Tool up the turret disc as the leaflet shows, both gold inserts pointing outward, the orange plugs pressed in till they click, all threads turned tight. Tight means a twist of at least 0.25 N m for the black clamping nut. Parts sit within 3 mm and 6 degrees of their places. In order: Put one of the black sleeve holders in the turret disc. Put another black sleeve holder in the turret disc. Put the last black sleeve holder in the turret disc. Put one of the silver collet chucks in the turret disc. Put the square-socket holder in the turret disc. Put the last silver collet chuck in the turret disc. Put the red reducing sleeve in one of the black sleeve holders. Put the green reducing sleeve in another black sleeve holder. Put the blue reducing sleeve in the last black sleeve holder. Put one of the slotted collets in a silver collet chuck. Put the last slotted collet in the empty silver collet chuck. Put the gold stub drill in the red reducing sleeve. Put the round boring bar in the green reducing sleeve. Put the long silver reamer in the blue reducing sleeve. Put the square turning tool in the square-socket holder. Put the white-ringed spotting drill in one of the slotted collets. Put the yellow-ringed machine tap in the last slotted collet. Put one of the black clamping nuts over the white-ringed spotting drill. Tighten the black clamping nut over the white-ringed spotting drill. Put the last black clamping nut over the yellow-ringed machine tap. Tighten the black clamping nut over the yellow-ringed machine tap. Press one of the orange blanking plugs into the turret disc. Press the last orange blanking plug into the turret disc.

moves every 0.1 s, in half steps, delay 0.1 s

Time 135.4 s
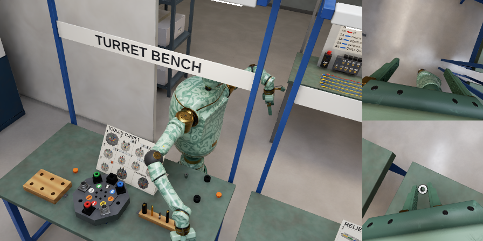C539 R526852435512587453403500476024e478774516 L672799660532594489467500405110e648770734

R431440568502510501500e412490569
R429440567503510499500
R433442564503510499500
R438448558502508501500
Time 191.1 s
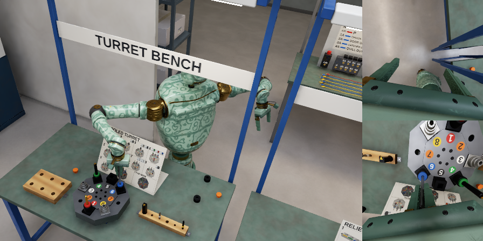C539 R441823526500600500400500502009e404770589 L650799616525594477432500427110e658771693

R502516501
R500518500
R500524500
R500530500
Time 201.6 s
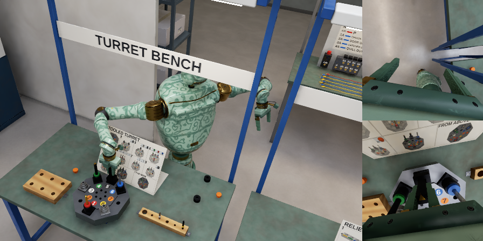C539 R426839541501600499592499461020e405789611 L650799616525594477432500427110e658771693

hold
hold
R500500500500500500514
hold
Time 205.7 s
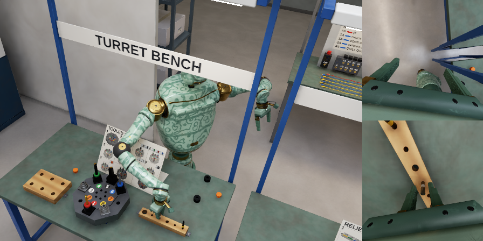C539 R498867494501600500442501418028e444789537 L650799616525594477432500427110e658771693

hold
hold
hold
R498498499500500500472
hold
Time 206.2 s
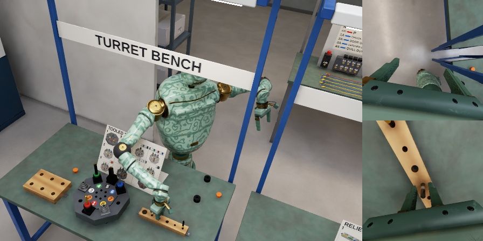C539 R498868494501600500442501418028e444790537 L650799616525594477432500427110e658771693

hold
R499500502
hold
hold
R500470500
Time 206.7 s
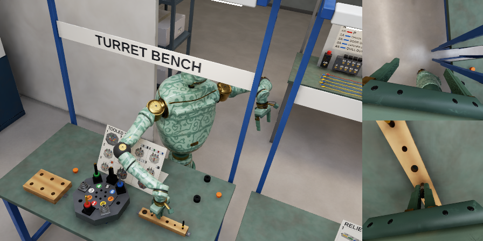C539 R498868494501600500442501418009e444789537 L650799616525594477432500427110e658771693

R496438503500502500500
R475420509500514500500
R448420518500526500500
R420434524500534500500
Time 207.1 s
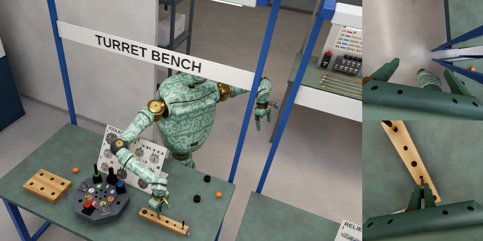C539 R493854496501600499435500424009e436783540 L650799616525594477432500427110e658771693

R403452531502536501500
R393464532502538501500
R392468534502538501500
R391468536502540501500
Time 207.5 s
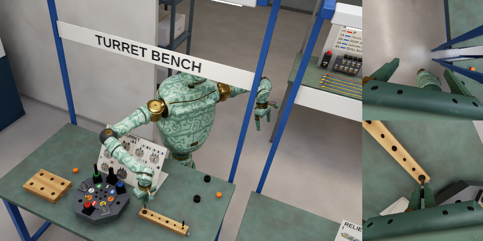C539 R472845502501600499417500444009e421776553 L650799616525594477432500427110e658771693

R389468535502540501500
R390470533502538501500
R390470533502538501500
R392470534500538500500e462478577
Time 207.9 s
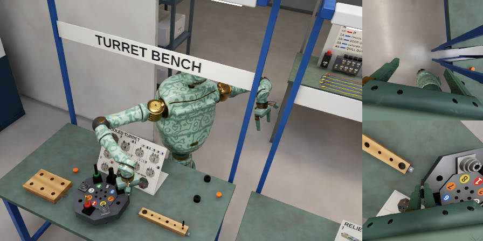C539 R450839509501600500405500468009e411769569 L650799616525594477432500427110e658771693

R391468536500538500500
R391468536499538502500
R392470534501538503500
R393470532502538501500
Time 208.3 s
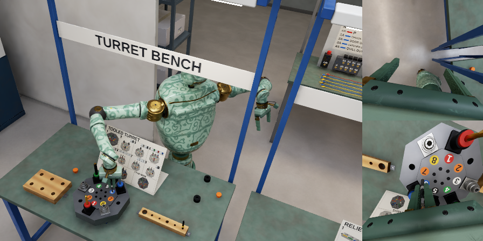C539 R427833516500600499400500495009e405765585 L650799616525594477432500427110e658771693

R392468534502538501500e489488555
R392468534500538500500
R395472533500538500500
R398480532501536503500
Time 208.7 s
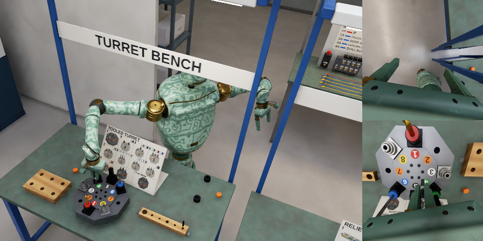C539 R405827523501600499403501523009e404762595 L650799616525594477432500427110e658771693

R408492529501532503500e498498521
R435512521499524502500
R462528512500514500500
R487524504502506501500
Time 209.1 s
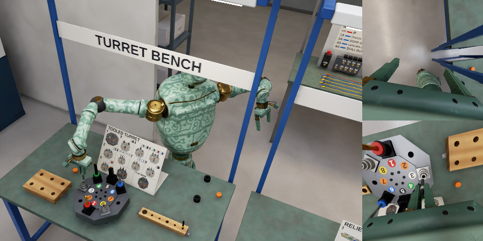C539 R391829527500600500408500540009e403763598 L650799616525594477432500427110e658771693

R497510501
R500500500499500502500
hold
hold
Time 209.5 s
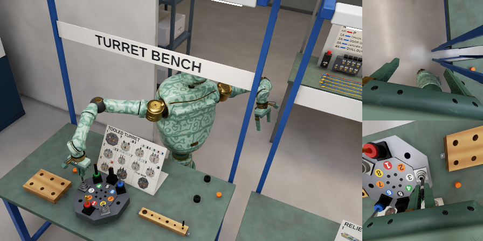C539 R390830527499600500409499541009e403763598 L650799616525594477432500427110e658771693

R504506497499500497500
R505514494
R505516496
R502516501501500498500
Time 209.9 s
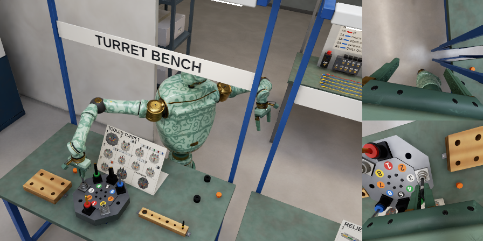C539 R391832526501600500409501541009e403764597 L650799616525594477432500427110e658771693

R502516501
R500520500
R500526500
R500528500
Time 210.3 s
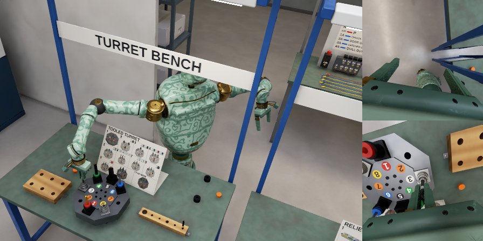C539 R391837526501600500409501541009e403765596 L650799616525594477432500427110e658771693

R500526500
R500520500
R500510500
hold
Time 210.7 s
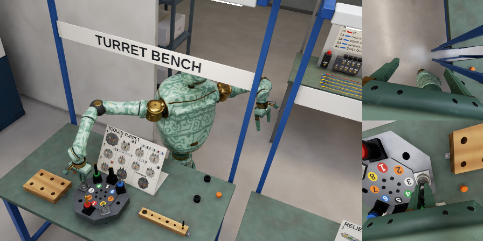C539 R391841526501600500409501541009e403766595 L650799616525594477432500427110e658771693

hold
R500500500500500500519
hold
hold
hold
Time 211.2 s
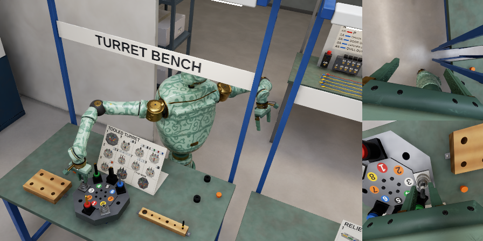C539 R391841526501600500409501541028e403766595 L650799616525594477432500427110e658771693

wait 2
R500468500e499498506
R503438499e500488513
R519420494e502478510
R542426488500498500500e503474499
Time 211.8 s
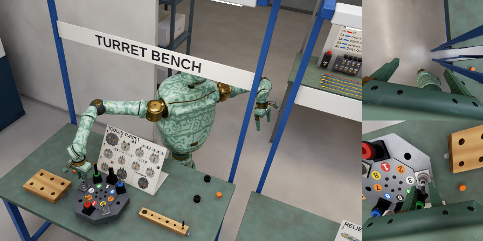C539 R391833526501600500409501541028e403763597 L650799616525594477432500427110e658771693

R571454476500496500500e504482488
R596484467500496500500e504494475
R607504463500496500500
R610512462500496500500
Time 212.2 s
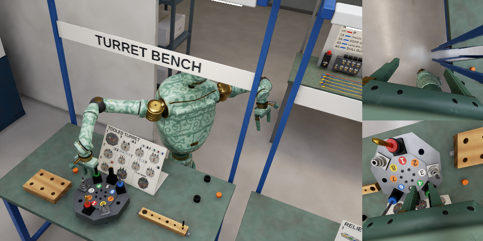C539 R407825521501600499408501539028e404761592 L650799616525594477432500427110e658771693

R609516464501496498500
R609516464501494498500
R609514464
R607514463498496499500
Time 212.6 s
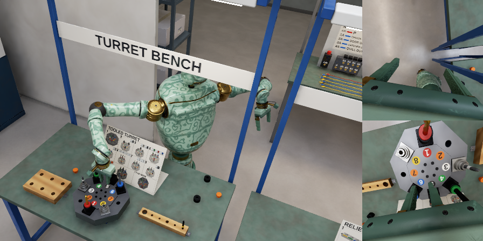C539 R430828513501600500407500536028e407763580 L650799616525594477432500427110e658771693

R607514463498496499500
R609514464500494500500
R607514463
R607514463498496499500
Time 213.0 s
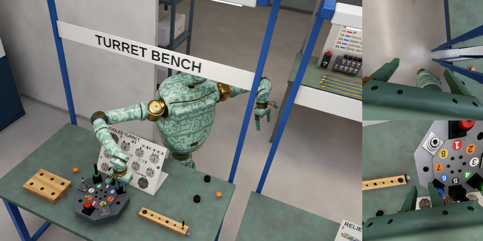C539 R452831506500600500405500533028e413770564 L650799616525594477432500427110e658771693

R606514465498496499500
R608514466498496499500
R606514465500496500500e569534428
R608516466500494500500e573528434
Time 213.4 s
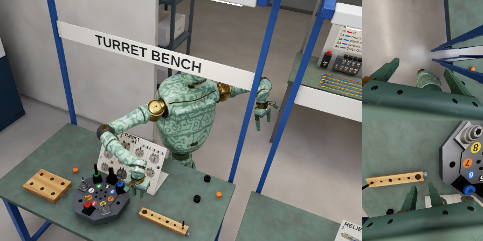C539 R475834498500600500405500530028e426778548 L650799616525594477432500427110e658771693

R607514463
R606516465498496499500
R606514465498496499500
R608514466498496499500
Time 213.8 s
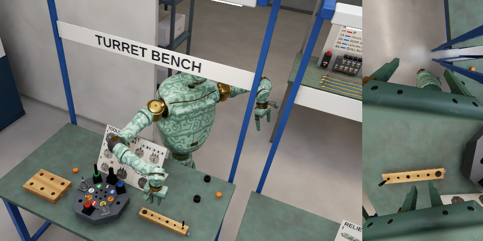C539 R497837491500600501404500527028e444784536 L650799616525594477432500427110e658771693

R607514463498496499500
R604518464498494499500
R598524467
R585530472497496501500
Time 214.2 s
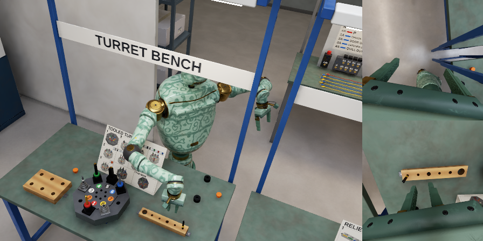C539 R519841483500600501403500524028e466787529 L650799616525594477432500427110e658771693

R558538480
R531540489498498499500
R509530496
hold
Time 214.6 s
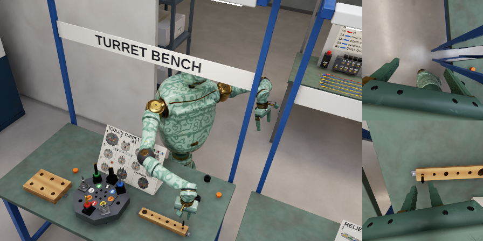C539 R531848480500600500403500522028e476791528 L650799616525594477432500427110e658771693

hold
hold
R496516503
R495532504
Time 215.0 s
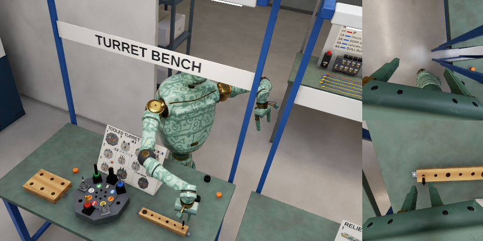C539 R530849479500600500403500522028e476791528 L650799616525594477432500427110e658771693

R495546504500498500500
R499550502499498497500
R499552502
R497546501
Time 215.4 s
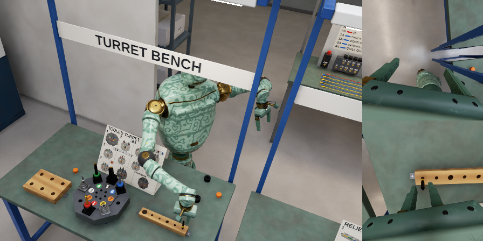C539 R530859480501600500402501521028e476796530 L650799616525594477432500427110e658771693

R497536501
R499528502
R500514500
R500504500
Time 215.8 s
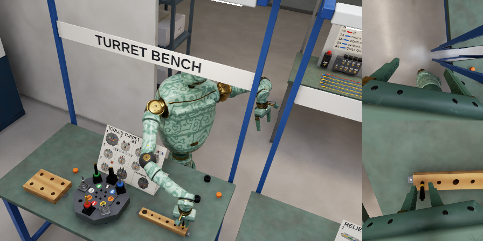C539 R530866480501600500402501522028e478799531 L650799616525594477432500427110e658771693

hold
hold
R500500500500500500472
hold
hold
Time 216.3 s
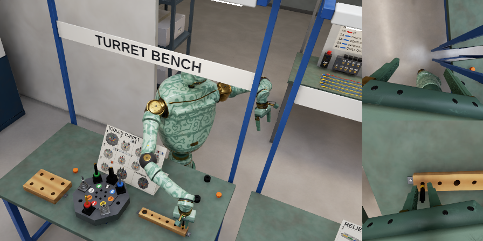C539 R530867480501600500402501522009e478799531 L650799616525594477432500427110e658771693

hold
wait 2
R500472500
R497442501
R478422502
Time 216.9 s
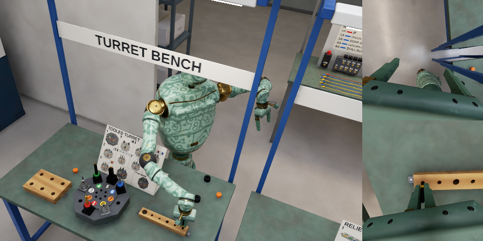C539 R530861480501600499402501522009e476797530 L650799616525594477432500427110e658771693

R454422506
R427432507
R407450510
R396462509
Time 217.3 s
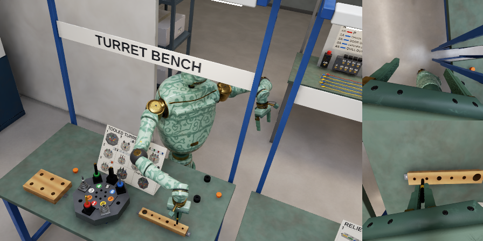C539 R516848481502600499402502521009e461791530 L650799616525594477432500427110e658771693

R393466510
R392466512
R392468512501500503500
R392468512
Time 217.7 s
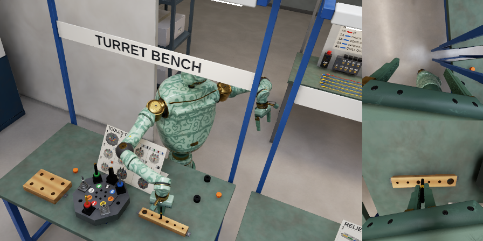C539 R495841483501600499402501521009e443786537 L650799616525594477432500427110e658771693

R393468510
R393468510502500501500
R393468510
R392468512
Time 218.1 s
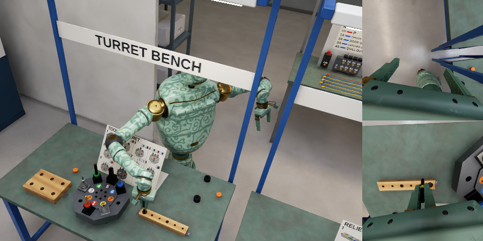C539 R473835485501600499402501521009e430780545 L650799616525594477432500427110e658771693

R394468513
R395468511502502501500
R396468509
R393468510
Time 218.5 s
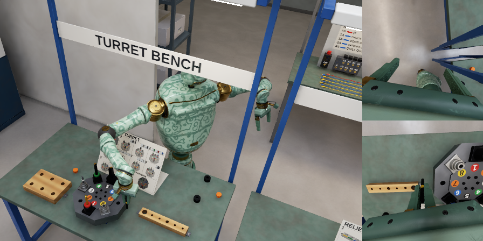C539 R451828487501600500402501522009e420775554 L650799616525594477432500427110e658771693

R395472511
R402480510
R412492509501500503500
R438514506
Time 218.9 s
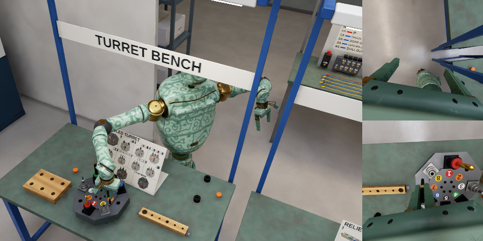C539 R430824489501600500402501522009e415771561 L650799616525594477432500427110e658771693

R467528503
R488522501
R497508501
R499500502
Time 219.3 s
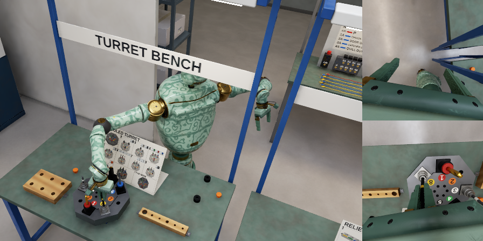C539 R426829490500600500402500522009e415771562 L650799616525594477432500427110e658771693

hold
hold
R501506503499500497500
R500514504
R500516504
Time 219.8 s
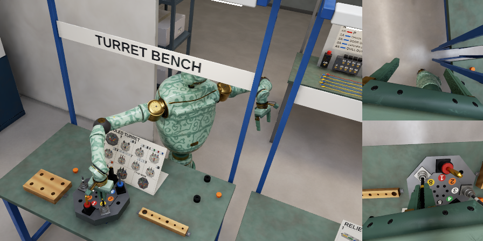C539 R426830490501600500402501522009e414770562 L650799616525594477432500427110e658771693

R502514501
R502516501
R500520500
R500526500
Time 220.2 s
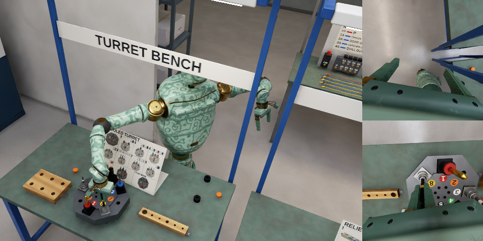C539 R426833490501600500402501522009e415771562 L650799616525594477432500427110e658771693

R500528500
R500526500
R499518502
R499510502
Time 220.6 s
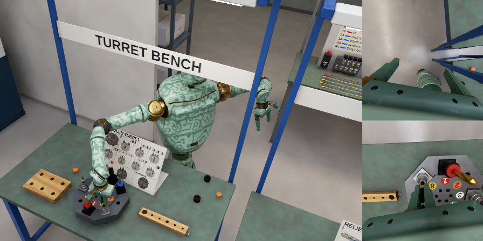C539 R426839490501600500403501522009e415772561 L650799616525594477432500427110e658771693

hold
hold
hold
R500500500500500500540
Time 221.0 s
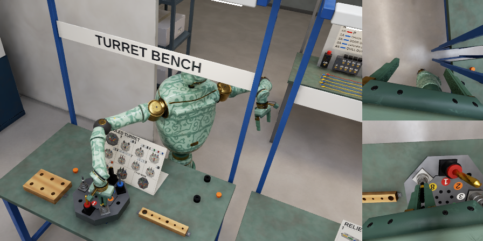C539 R426840490501600500403501522009e415772561 L650799616525594477432500427110e658771693

R500500500500500500540
R500500500500500500534
hold
hold
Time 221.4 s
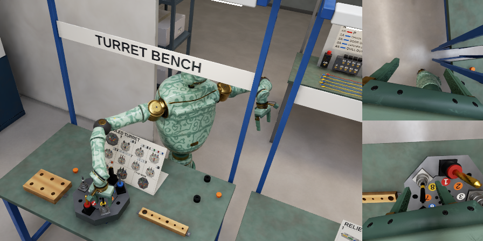C539 R426840490501600500403501522060e415772561 L650799616525594477432500427110e658771693

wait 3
R499470502
R502440501
R512418504500496500500
R525420508500492500500
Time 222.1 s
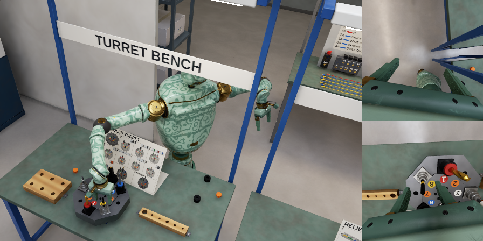C539 R427830490501600499402501521060e414770562 L650799616525594477432500427110e658771693

R555452520500488500500
R585490528500482500500
R598518533502480501500
R601528535503478499500
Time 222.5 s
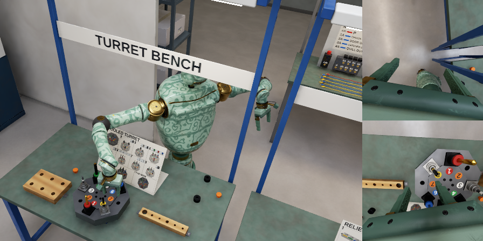C539 R442825495500600499400500510060e414769563 L650799616525594477432500427110e658771693

R601534535501478498500
R601534535501478498500
R601534535501480498500
R602534533501480498500
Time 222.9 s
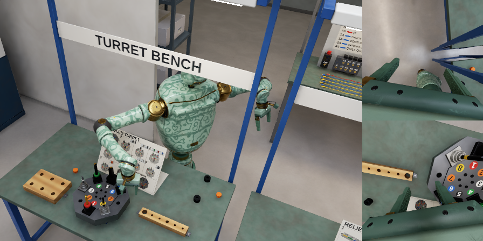C539 R463832502500600500400500495060e416772559 L650799616525594477432500427110e658771693

R601534532501480498500
R600534534501478498500e535528459
R598532533500478500500e541522456
R598530533500480500500e545528456
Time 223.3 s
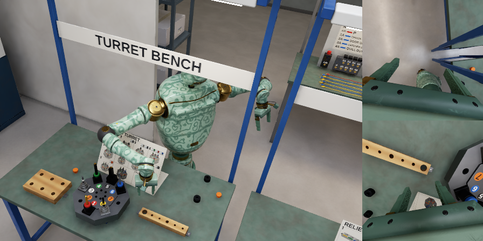C539 R483839509500600500402500480060e423778551 L650799616525594477432500427110e658771693

R600532534500480500500
R599534535501478498500
R598532533501478498500
R598532533500480500500
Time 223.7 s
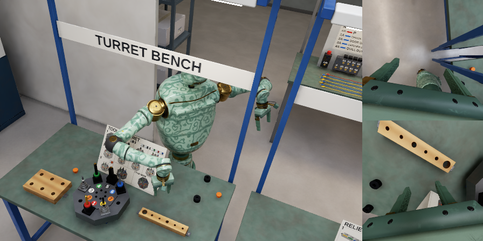C539 R504846516500600500406500465060e436786541 L650799616525594477432500427110e658771693

R600534534498480499500
R600532534498480499500
R599532535501478498500
R597532535501478498500
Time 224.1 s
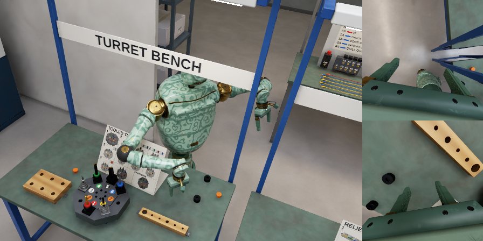C539 R525852523500600500413500451060e453794534 L650799616525594477432500427110e658771693

R598534533500480500500
R596536532500480500500
R588540530498480499500
R574544527499482497500
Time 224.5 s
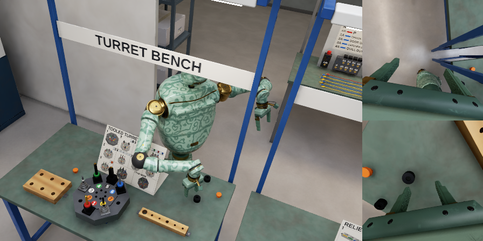C539 R545860530499600500421499439060e472801532 L650799616525594477432500427110e658771693

R549544519499488497500
R525542508501492498500
R507528504500496500500
hold
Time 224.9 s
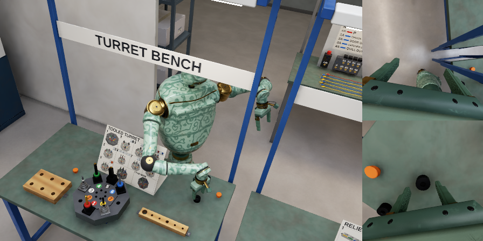C539 R552868532500600500425500434060e479807534 L650799616525594477432500427110e658771693

hold
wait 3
R498500499
hold
R498498499
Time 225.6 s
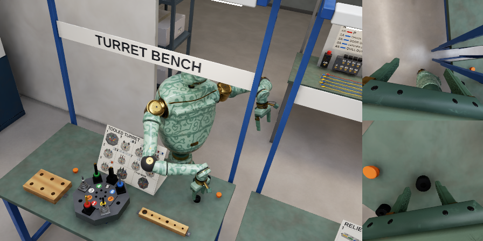C539 R552869532500600500425500434060e479807534 L650799616525594477432500427110e658771693

hold
hold
R496518503
R493538505
R495544506501498498500
